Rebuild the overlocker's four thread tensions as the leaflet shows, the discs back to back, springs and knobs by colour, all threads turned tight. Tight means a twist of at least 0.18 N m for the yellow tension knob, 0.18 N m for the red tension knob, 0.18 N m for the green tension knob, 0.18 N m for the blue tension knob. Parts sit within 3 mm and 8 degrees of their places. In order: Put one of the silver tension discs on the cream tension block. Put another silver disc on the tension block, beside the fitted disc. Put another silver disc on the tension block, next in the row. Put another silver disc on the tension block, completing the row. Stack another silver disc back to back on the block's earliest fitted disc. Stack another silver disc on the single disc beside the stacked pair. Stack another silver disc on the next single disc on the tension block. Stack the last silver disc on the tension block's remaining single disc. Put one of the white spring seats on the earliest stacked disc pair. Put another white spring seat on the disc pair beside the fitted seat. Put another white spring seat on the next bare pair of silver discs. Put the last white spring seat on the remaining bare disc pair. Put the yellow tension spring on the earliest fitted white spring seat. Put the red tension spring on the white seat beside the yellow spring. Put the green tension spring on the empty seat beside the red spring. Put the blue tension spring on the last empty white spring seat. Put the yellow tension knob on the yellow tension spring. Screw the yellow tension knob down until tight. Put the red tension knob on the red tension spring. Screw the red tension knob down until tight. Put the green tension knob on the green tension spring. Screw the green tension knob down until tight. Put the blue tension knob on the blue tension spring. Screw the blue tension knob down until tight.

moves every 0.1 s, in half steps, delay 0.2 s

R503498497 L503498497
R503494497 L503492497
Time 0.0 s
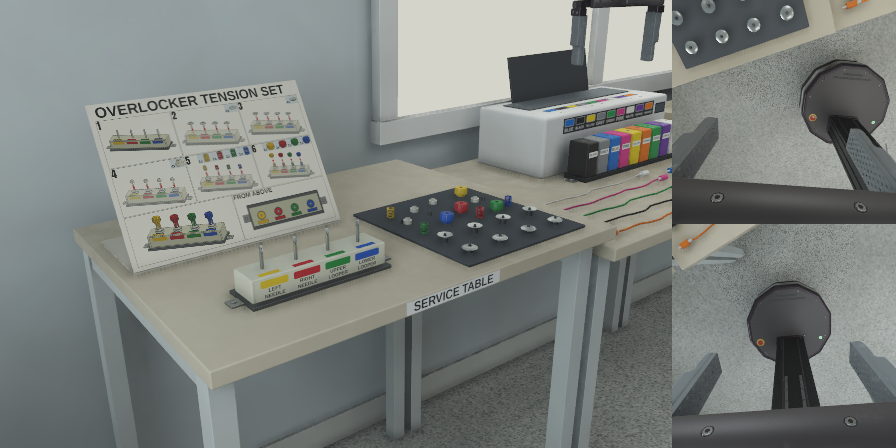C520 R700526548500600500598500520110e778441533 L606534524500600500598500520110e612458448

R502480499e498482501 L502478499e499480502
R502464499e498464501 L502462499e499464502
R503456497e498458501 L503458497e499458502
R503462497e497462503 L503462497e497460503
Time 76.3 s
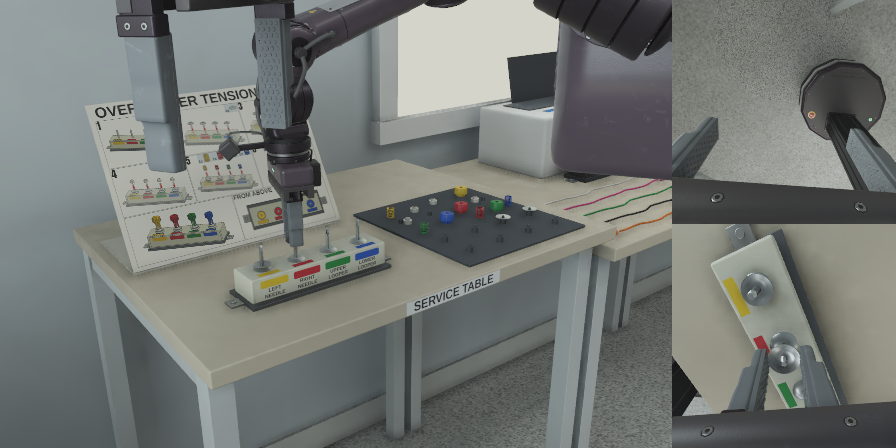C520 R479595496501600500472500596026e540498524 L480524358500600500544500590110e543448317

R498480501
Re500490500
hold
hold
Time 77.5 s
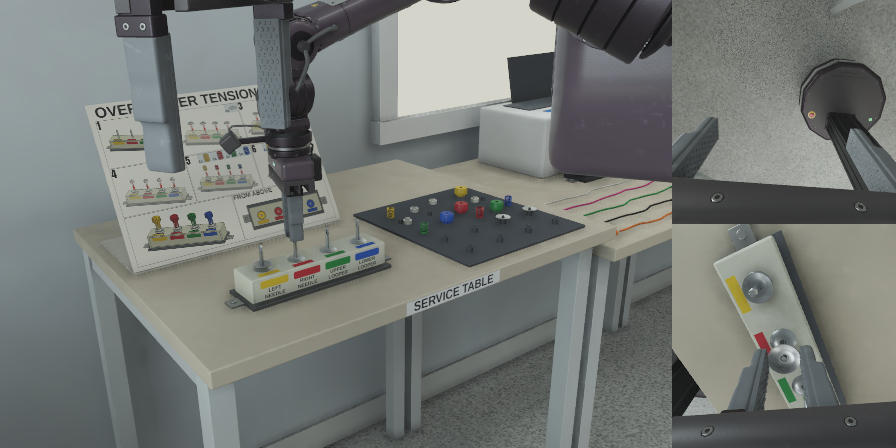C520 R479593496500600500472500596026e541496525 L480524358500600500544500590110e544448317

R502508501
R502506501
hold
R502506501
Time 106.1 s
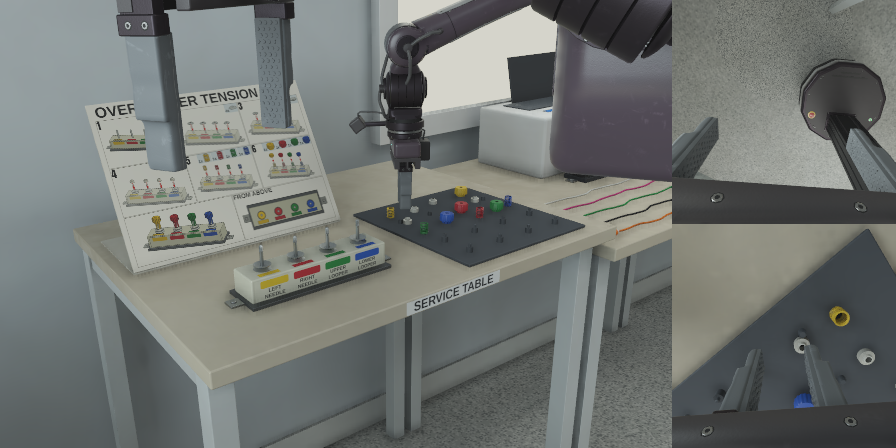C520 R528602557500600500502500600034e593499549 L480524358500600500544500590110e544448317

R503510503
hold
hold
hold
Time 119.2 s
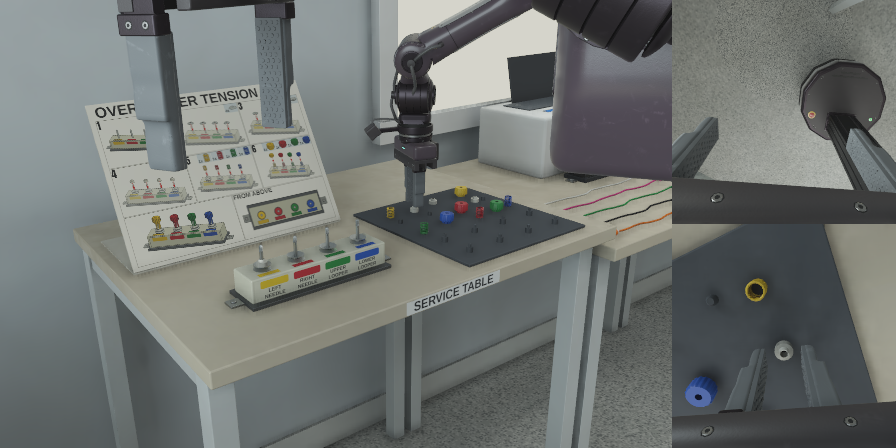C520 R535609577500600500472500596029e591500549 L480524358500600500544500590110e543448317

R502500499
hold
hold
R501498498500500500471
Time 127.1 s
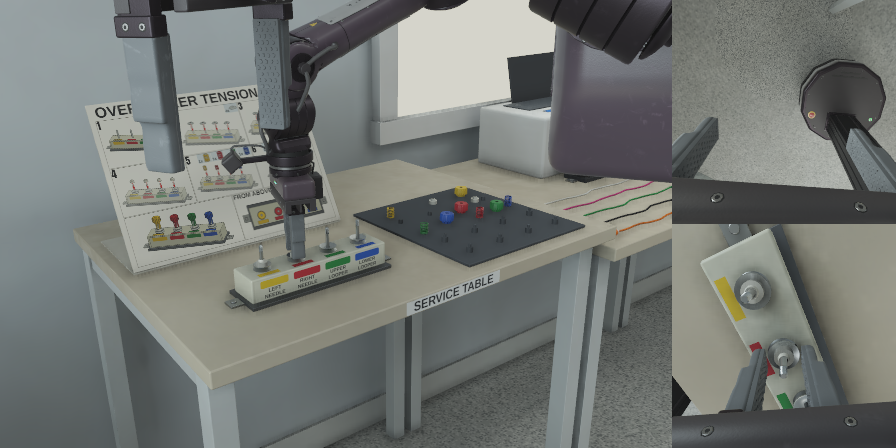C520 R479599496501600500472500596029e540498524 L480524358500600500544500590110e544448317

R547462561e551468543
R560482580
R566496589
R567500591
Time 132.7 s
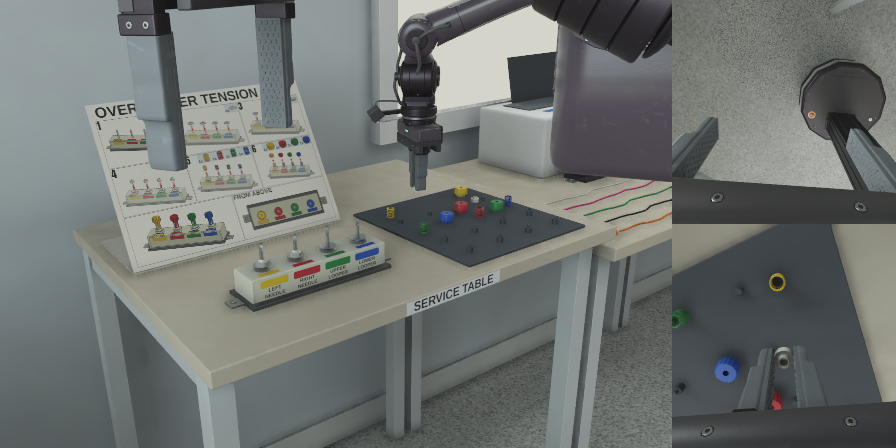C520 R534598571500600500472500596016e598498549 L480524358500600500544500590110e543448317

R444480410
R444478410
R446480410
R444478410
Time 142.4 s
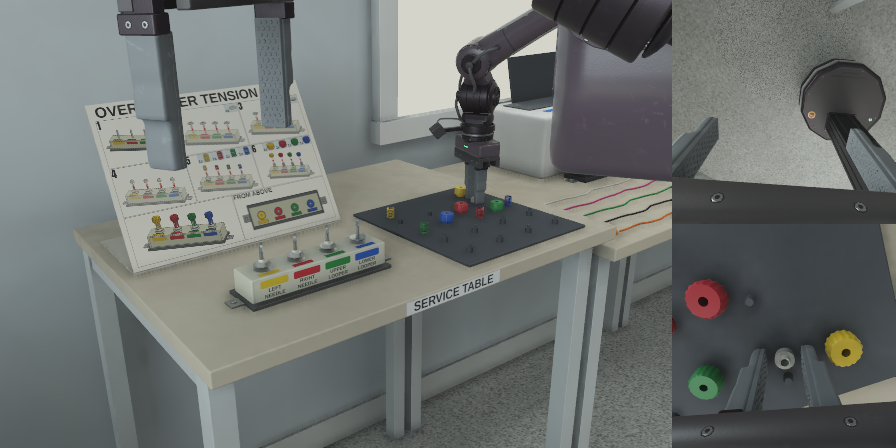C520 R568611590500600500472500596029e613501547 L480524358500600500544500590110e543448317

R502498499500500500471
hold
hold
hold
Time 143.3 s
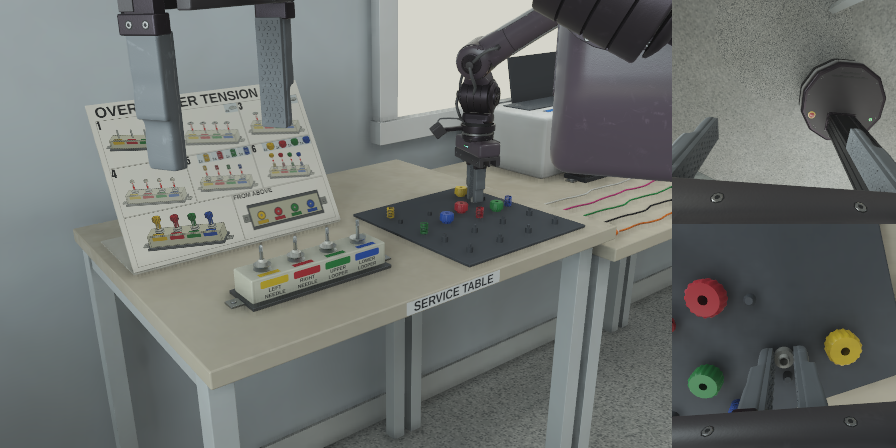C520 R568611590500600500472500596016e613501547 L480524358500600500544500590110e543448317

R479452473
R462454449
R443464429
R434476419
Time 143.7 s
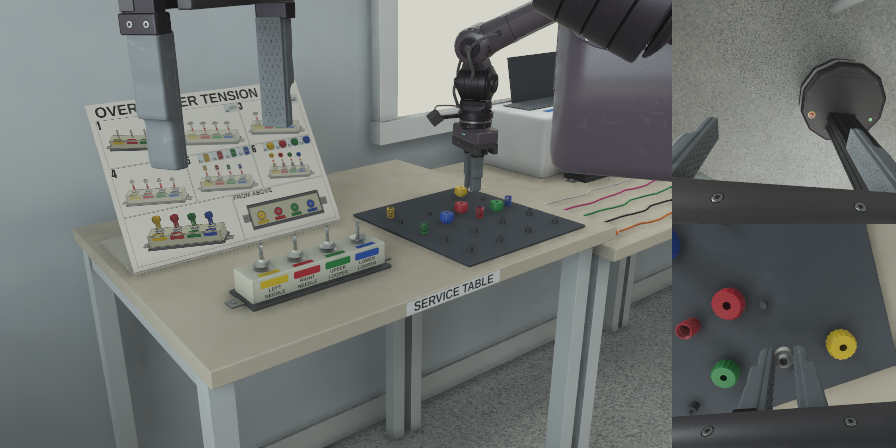C520 R565603586500600500472500596016e617500546 L480524359500600500544500590110e543448317

R433482416
R433482416
R434482418
R434482418
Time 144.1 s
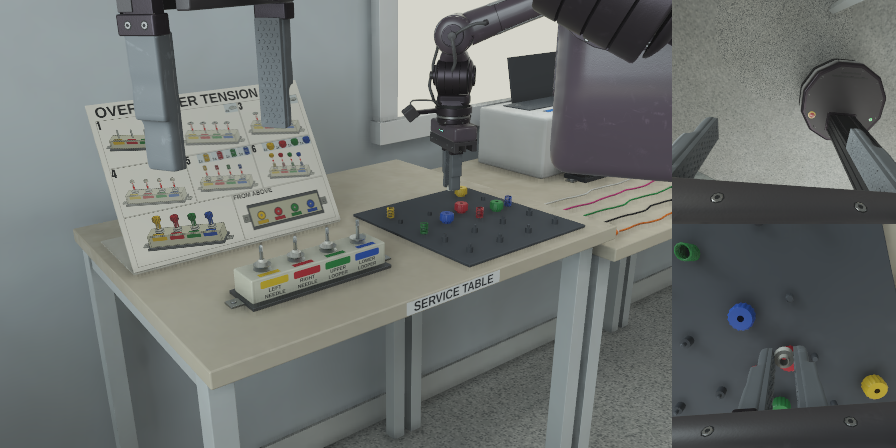C520 R550598569500600500472500596016e615499546 L480524358500600500544500590110e543448317

R434482418
R434482418e437488506
R434484418
R434482418
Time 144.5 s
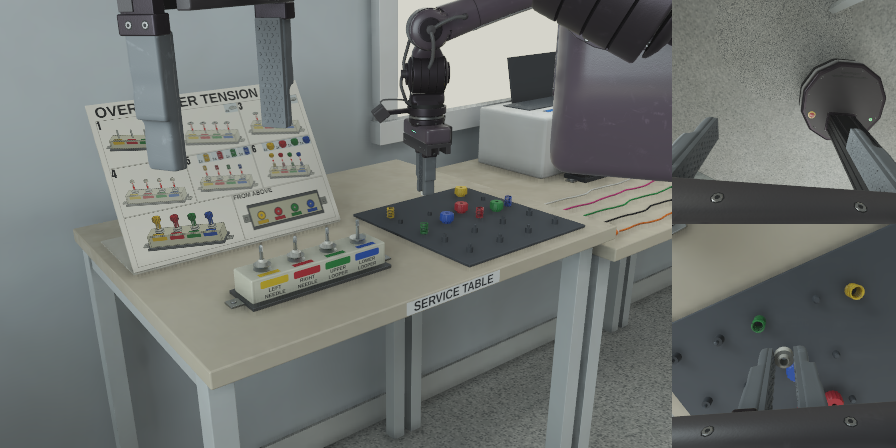C520 R535594551500600500472500596016e605498548 L480524358500600500544500590110e543448317

R433482416
R434482418
R436484417e412488485
R436486419e410474479
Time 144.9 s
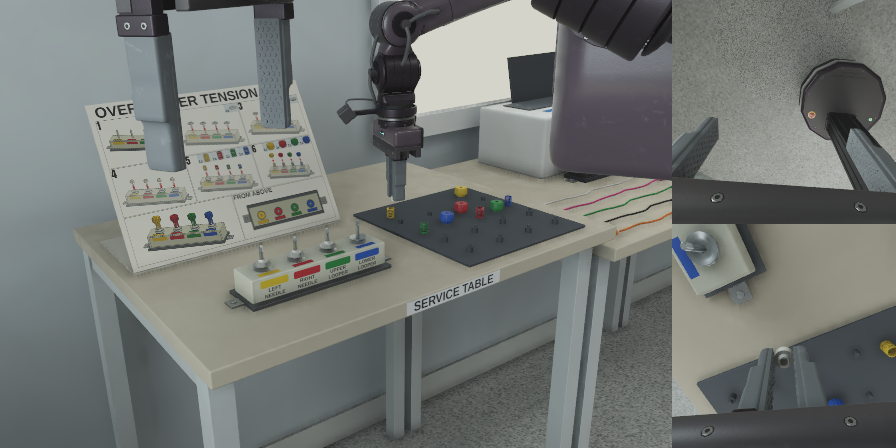C520 R520591533500600500472500596016e589497548 L480524358500600500544500590110e543448317

R444490431e422478477
R457498446e434492476
R473510466
R489516484
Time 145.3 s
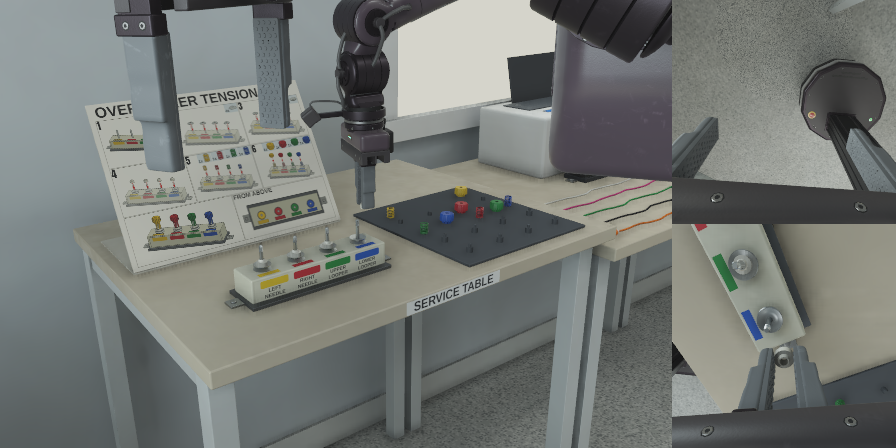C520 R506588516500600500472500596016e571493544 L480524358500600500544500590110e544448317

R499510496
hold
hold
hold
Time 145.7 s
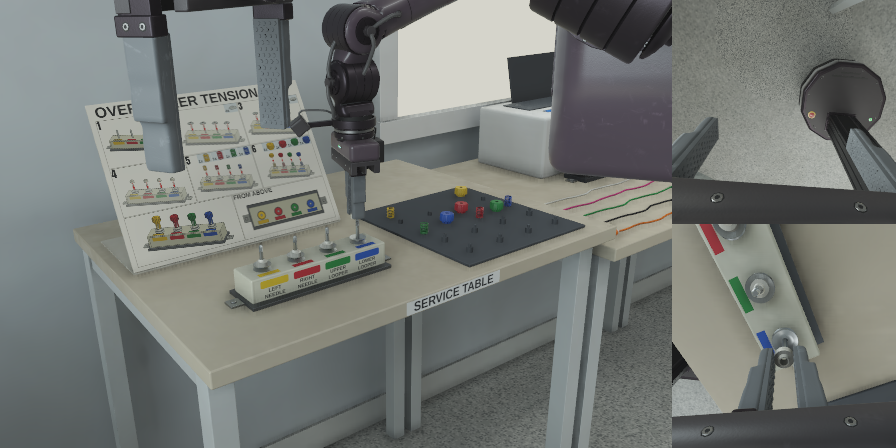C520 R504591513500600500472500596016e565494542 L480524358500600500544500590110e544448317

hold
hold
hold
R505500503
hold
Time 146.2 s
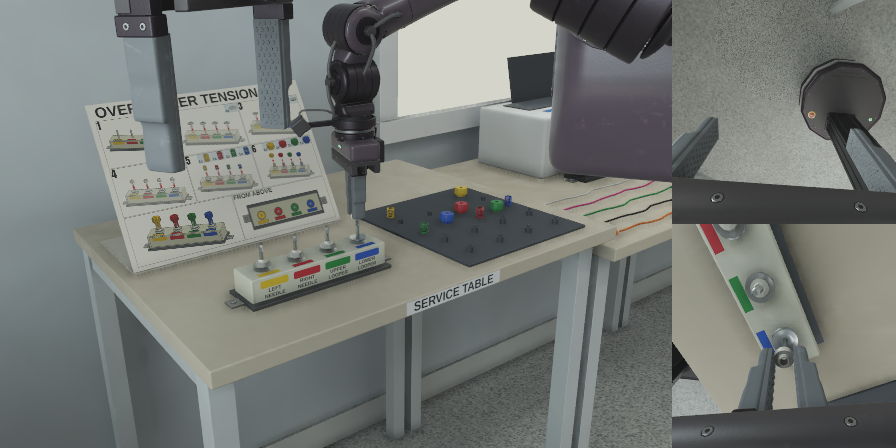C520 R504591513500600500472500596016e565494542 L480524358500600500544500590110e544448317

hold
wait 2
R502502499
R502504499
R502508501
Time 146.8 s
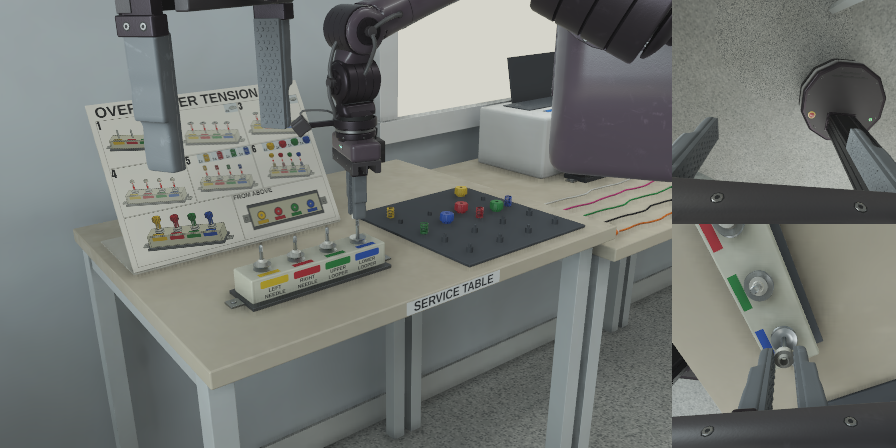C520 R504591513500600500472500596016e566494542 L480524358500600500544500590110e544448317

R502510501
R502510499
R502508499
R502508501
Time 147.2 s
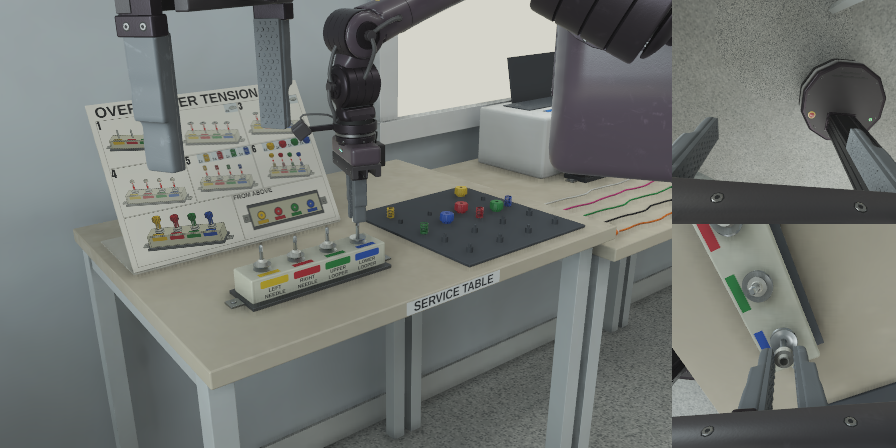C520 R504593513500600500472500596016e565495542 L480524358500600500544500590110e544448317

R504506501
hold
R502500499
hold
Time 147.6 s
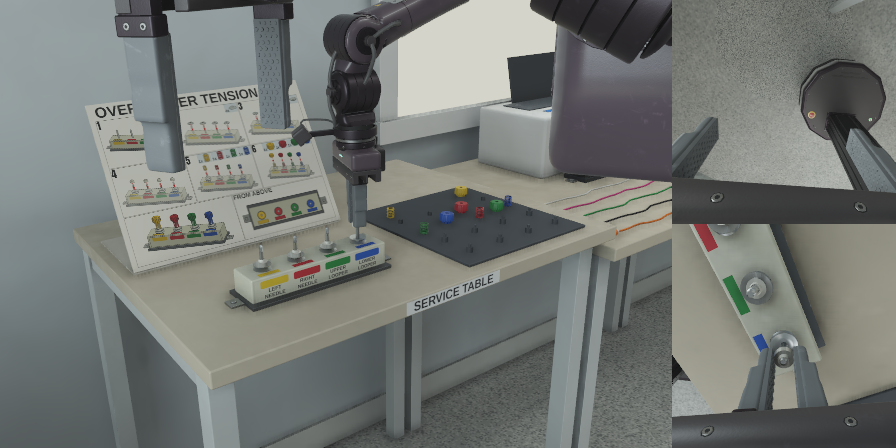C520 R504595513500600500472500596016e565496542 L480524358500600500544500590110e544448317

hold
R502500501
R502506501
R502510499
R502510499
R502510499
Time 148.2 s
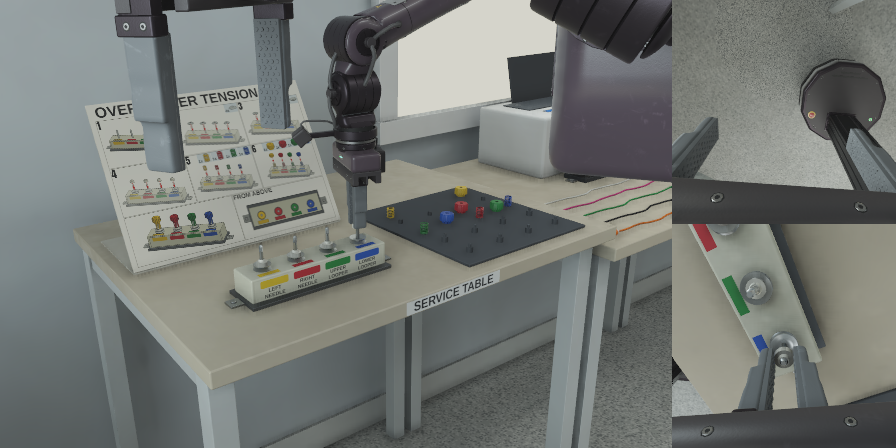C520 R504595513500600500472500596016e565496542 L480524358500600500544500590110e544448317

R502510499
R502510499
R502510501
R502510501
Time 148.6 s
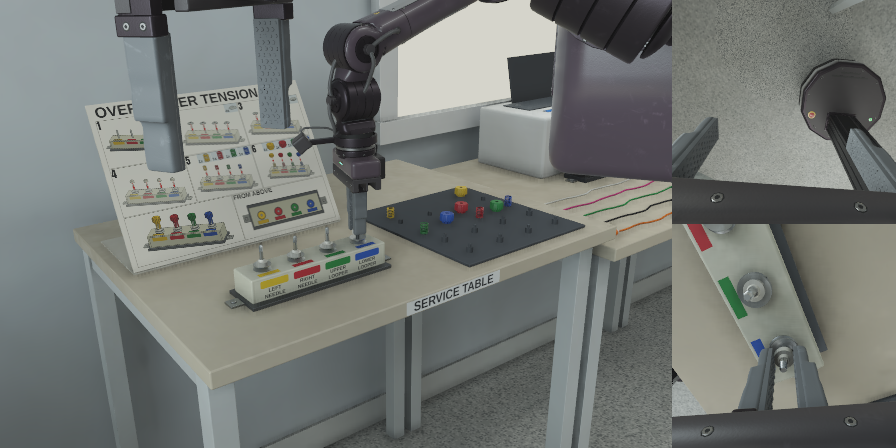C520 R504598513500600500472500596016e564497542 L480524358500600500544500590110e544448317

hold
hold
hold
R502498499500500500513
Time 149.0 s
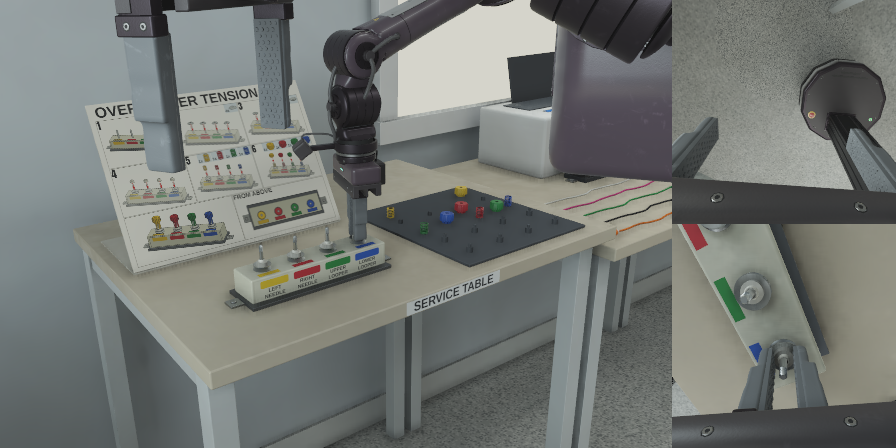C520 R504600513500600500472500596016e564498542 L480524358500600500544500590110e544448317

hold
hold
hold
hold
hold
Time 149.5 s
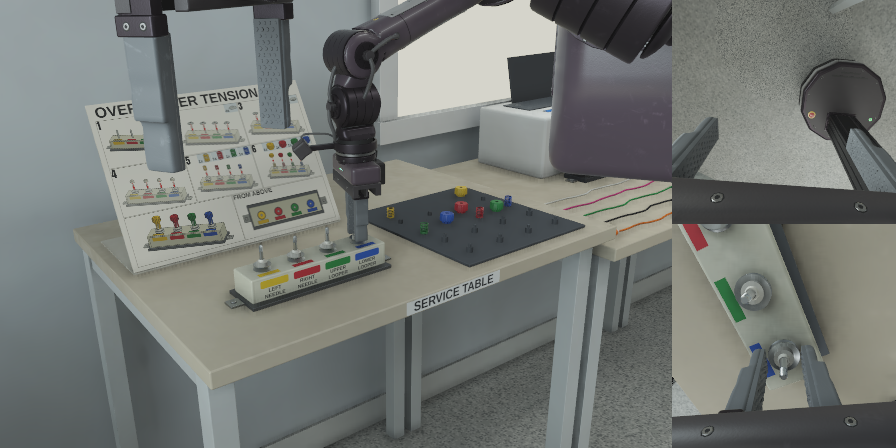C520 R504600513500600500472500596029e564498542 L480524358500600500544500590110e544448317

R502488501
R502470501
R508456512
R516450533
R522462560
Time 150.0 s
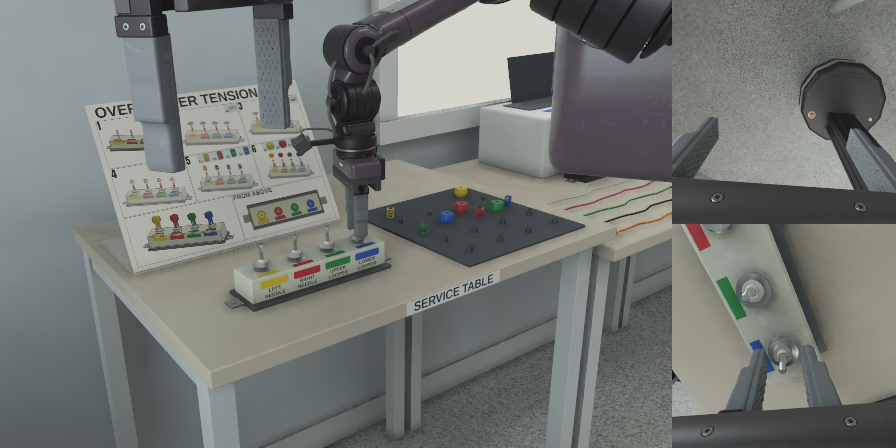C520 R504597513500600500472500596029e565497542 L480524358500600500544500590110e544448317

R529488583e546488515
R534510594e548496515
R535520596e543506512
R534526594e536508510
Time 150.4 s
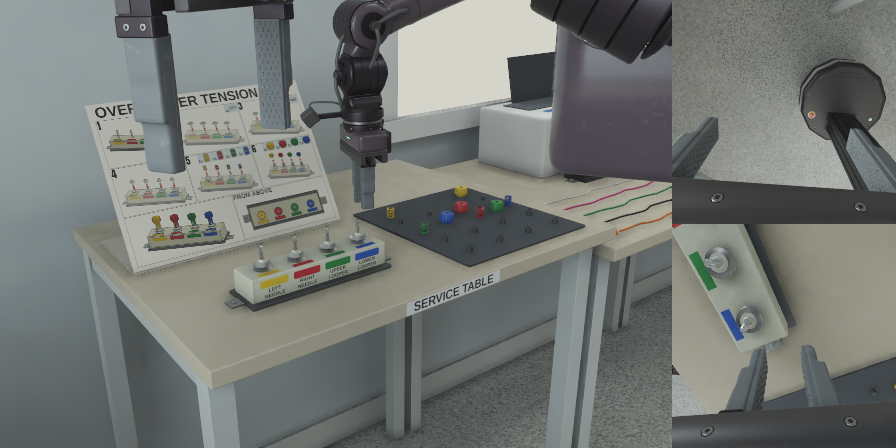C520 R508590526500600500472500596029e574493545 L480524358500600500544500590110e544448317

R532528593e529508508
R534528592e523510506
R534526592e514508504
R529526583
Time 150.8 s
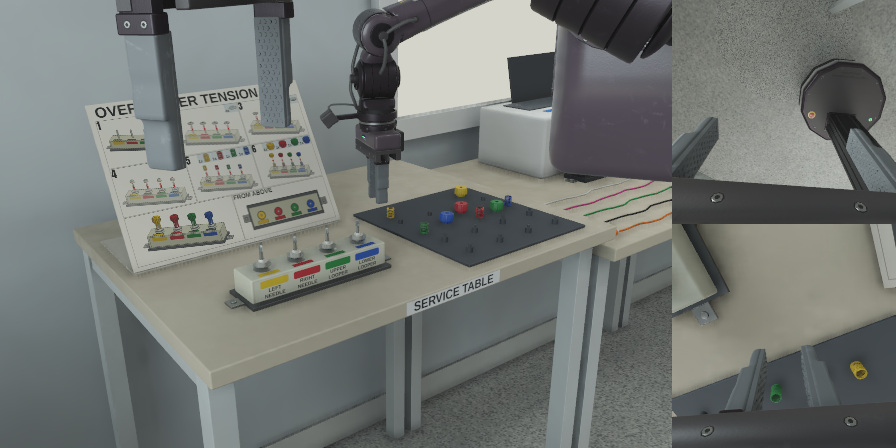C520 R515595547500600499472501596029e582495547 L480524358500600500544500590110e544448317

R524528568
R518528545
R509522524
R505514509
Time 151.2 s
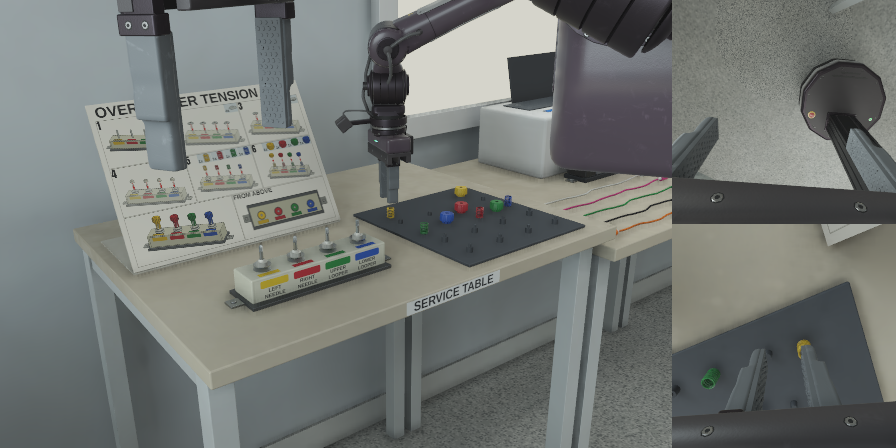C520 R521602565500600499472501596029e584497548 L480524358500600500544500590110e543448316

R502504501
hold
hold
hold
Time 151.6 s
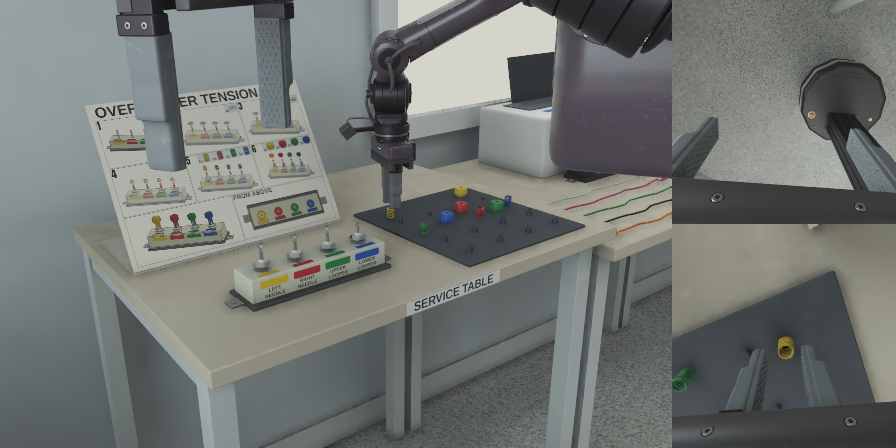C520 R523606569500600500472500596029e584499548 L480524358500600500544500590110e543448316

hold
R501498498
R501498496
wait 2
R502498499
hold
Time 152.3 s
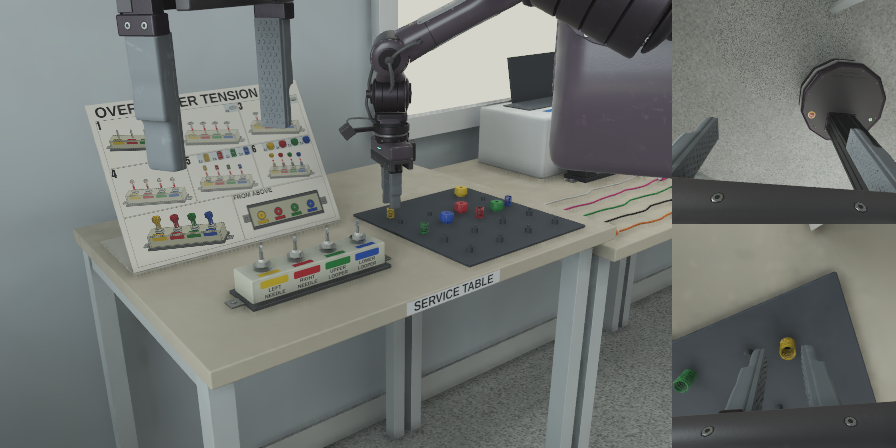C520 R522605569500600500472500596029e584499548 L480524358500600500544500590110e543448316

R501500502
R499504504
R499512502
R499516498
R501514498
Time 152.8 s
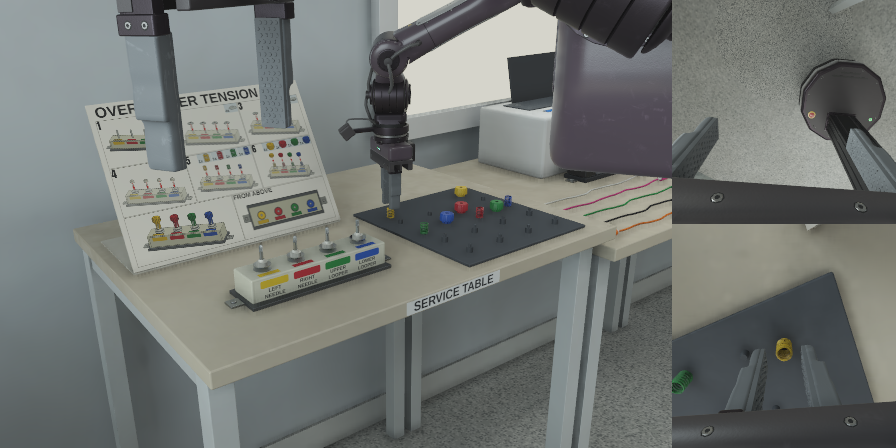C520 R522606569500600500472500596029e583499548 L480524358500600500544500590110e543448316

R502508499
R502504499
hold
hold
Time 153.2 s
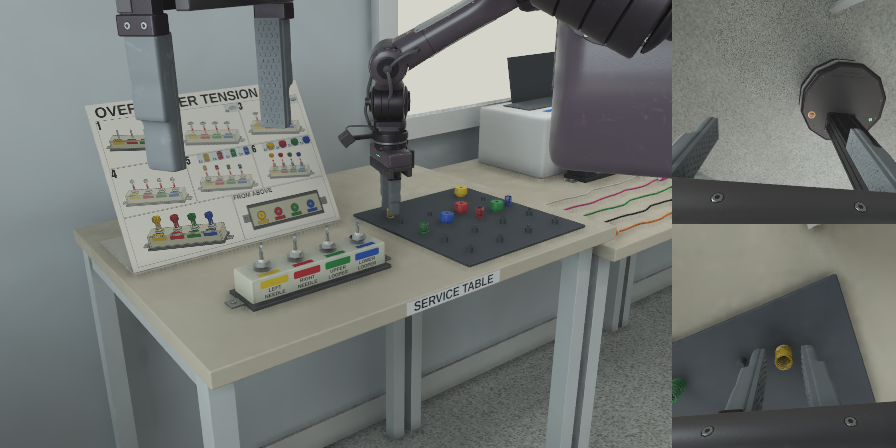C520 R522609569500600500472500596029e582501547 L480524358500600500544500590110e543448316

hold
R502498499500500500471
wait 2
R501498498
hold
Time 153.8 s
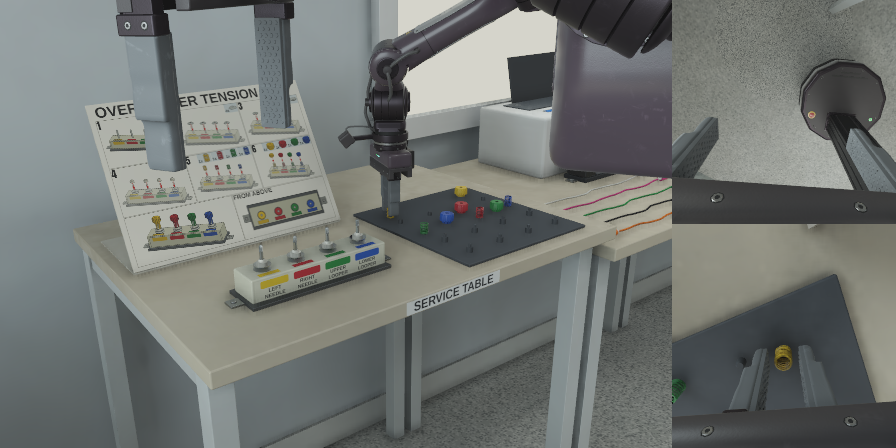C520 R522610569500600500472500596018e581501547 L480524358500600500544500590110e543448316

hold
R502488499
R501468498
R493450483
R478444463
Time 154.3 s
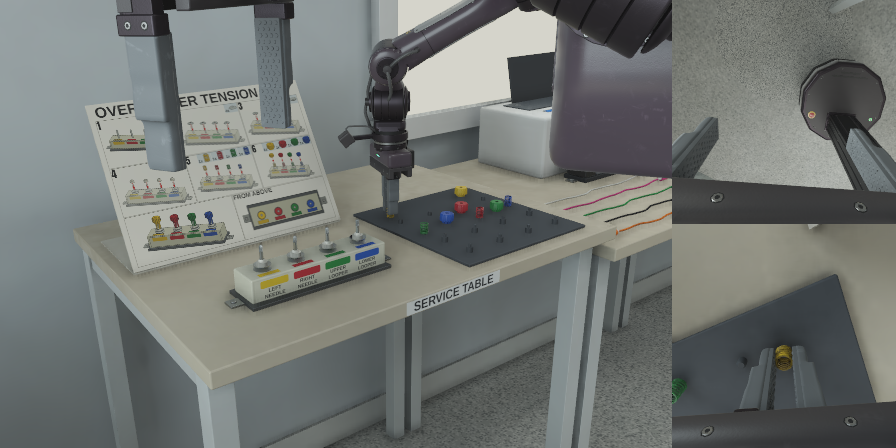C520 R522609569500600500472500596014e582501547 L480524358500600500544500590110e543448316

R462446443e482476497
R450454425e467480493
R446460416e457484490
R445464414500500500500
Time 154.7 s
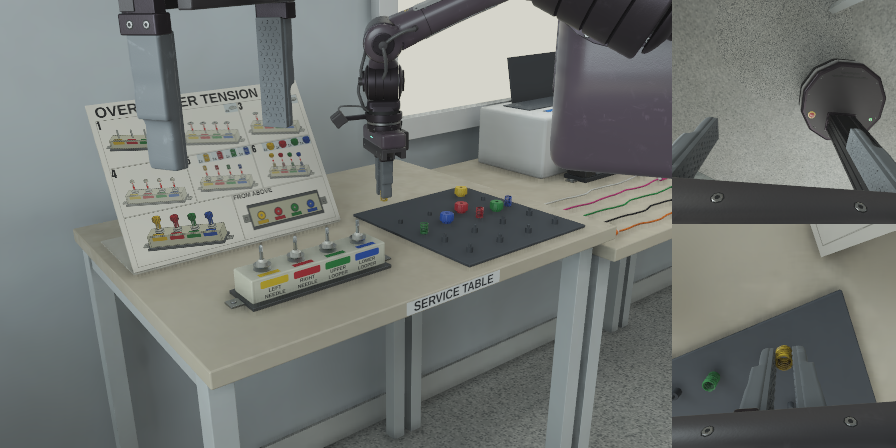C520 R517598562500600500472500596014e582496547 L480524358500600500544500590110e543448317

R445468414
R443472413
R443480413
R442488411e433494470
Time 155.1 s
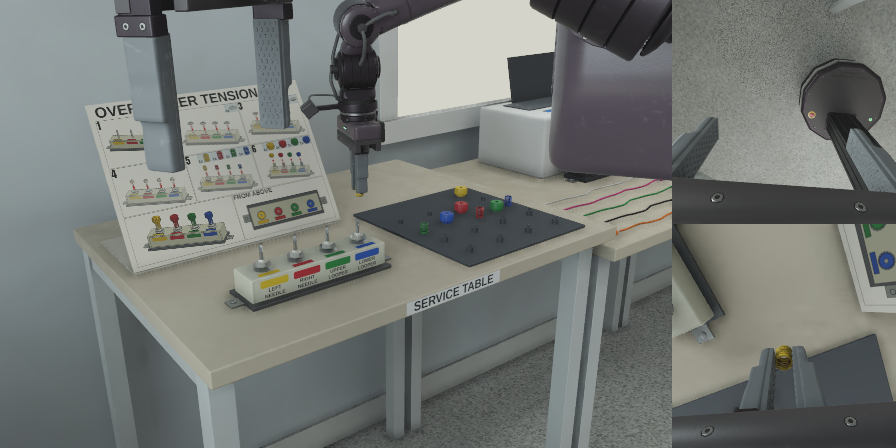C520 R505590544500600500472500596014e573493545 L480524358500600500544500590110e543448317

R442494411
R442494411
R443496413e424488448
R443496413e426486443
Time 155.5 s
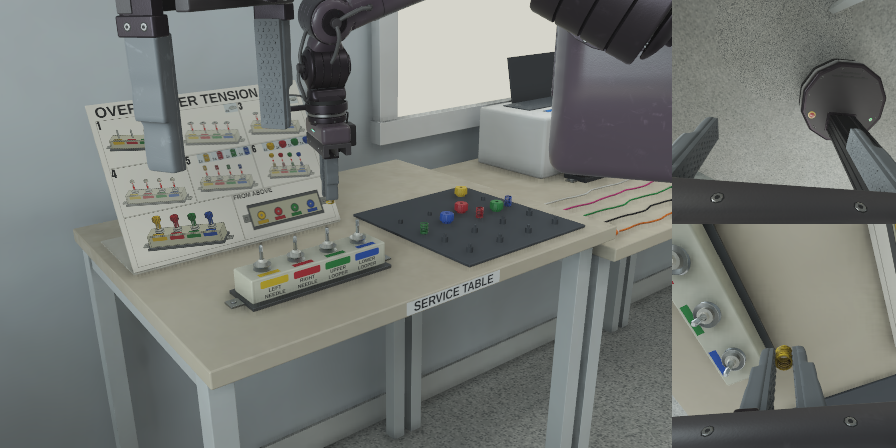C520 R491587524500600500472500596014e559492539 L480524358500600500544500590110e544449317

R443494413e432500441
R445498412e435508436
R447500420e441510434
R457504432e450514438
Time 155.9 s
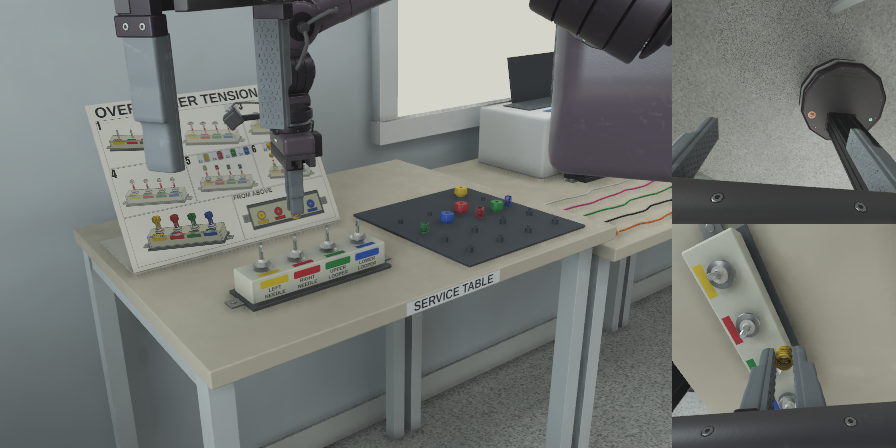C520 R478586504501600500472500596014e543491527 L480524358500600500544500590110e544448317

R471510452e465516452
R484514475e481510472
R495512491e489510484
R502504499
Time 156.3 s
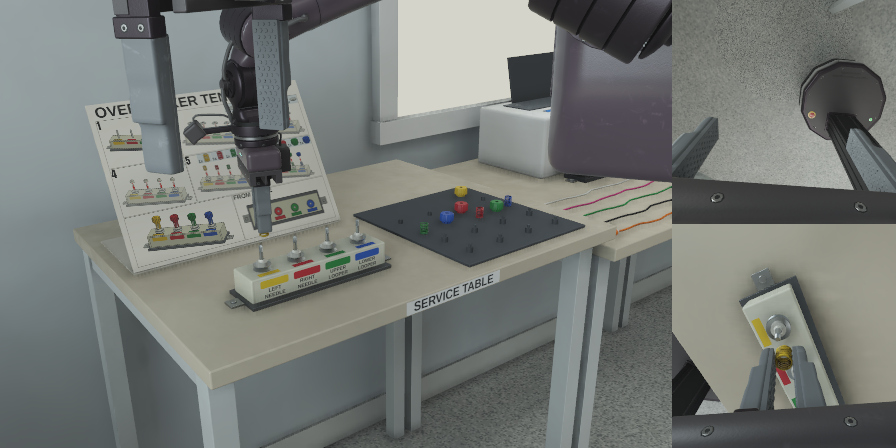C520 R468587489501600500472500596014e533493514 L480524358500600500544500590110e544448317

R502500501
hold
hold
hold
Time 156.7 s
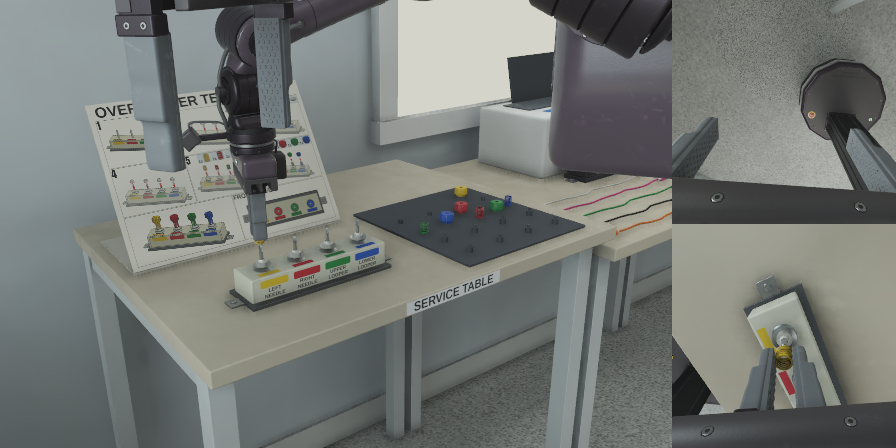C520 R467589488500600500472500596014e532494513 L480524358500600500544500590110e543448316

hold
R506498505
hold
hold
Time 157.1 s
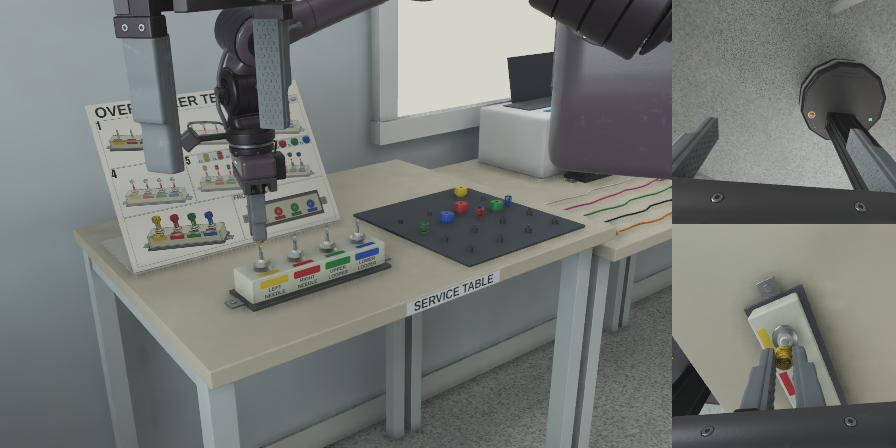C520 R466589487500600500472500596014e532494513 L480524358500600500544500590110e544448316

hold
hold
R504502499
R504504501
R504506501
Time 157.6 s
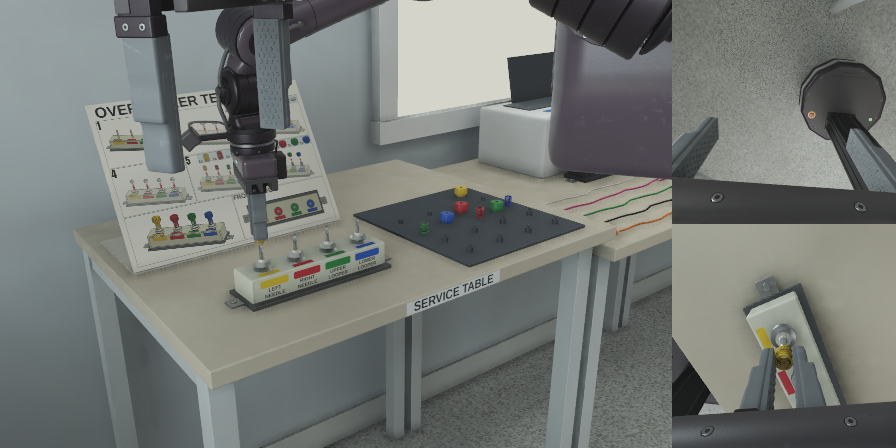C520 R467589488500600500472500596014e532494513 L480524358500600500544500590110e544448316

R504508501
R504510501
R504510501
R502510501
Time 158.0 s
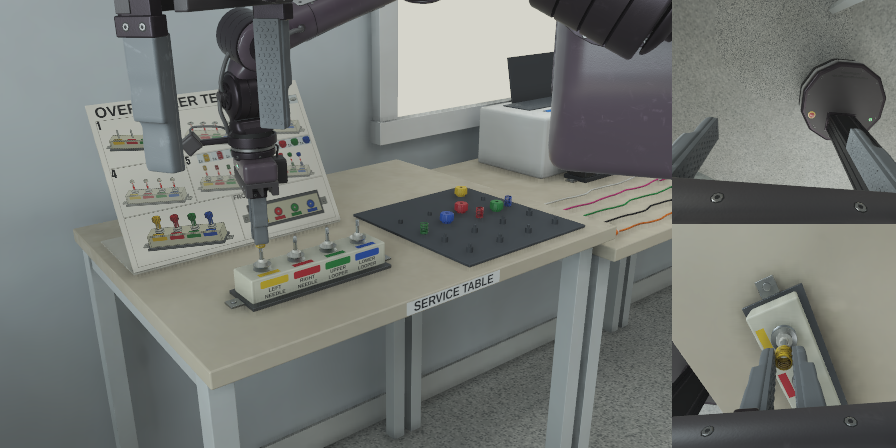C520 R467591488500600500472500596014e532495513 L480524358500600500544500590110e544448316

R502510501
R502510499
R502510499
R502510501
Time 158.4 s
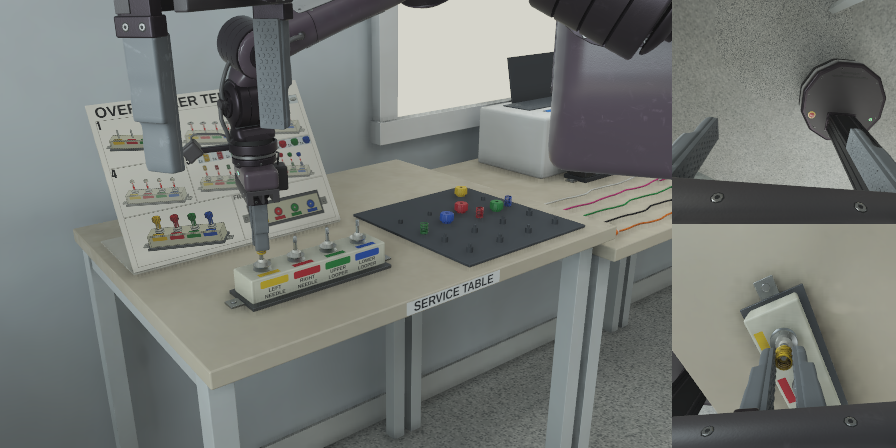C520 R467594488500600500472500596014e532497513 L480524358500600500544500590110e543448316

R504510501
R504508501
hold
R502500501
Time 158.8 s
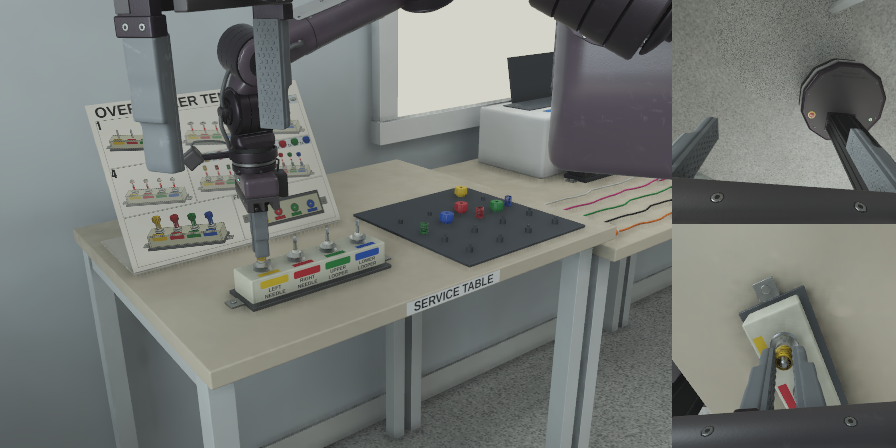C520 R467596488500600500472500596014e531498512 L480524358500600500544500590110e544448316

hold
hold
R504498501500500500515
hold
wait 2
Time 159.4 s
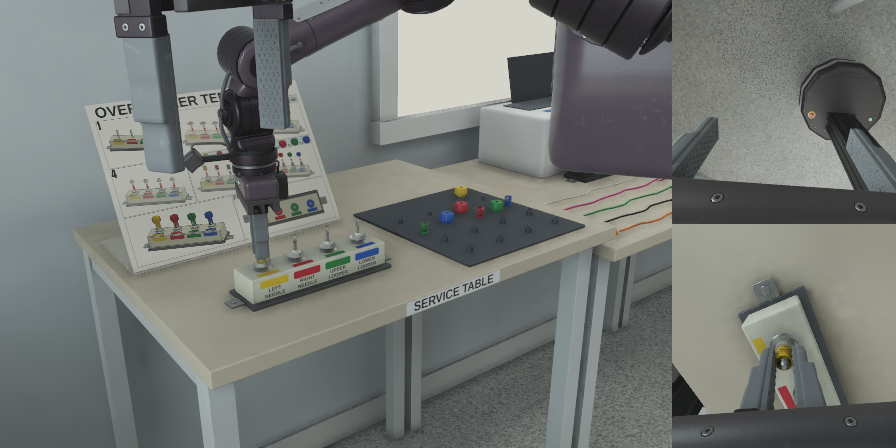C520 R467597488500600500472500596014e531499512 L480524358500600500544500590110e544448316

hold
hold
R502496501
R503480503
R508462506
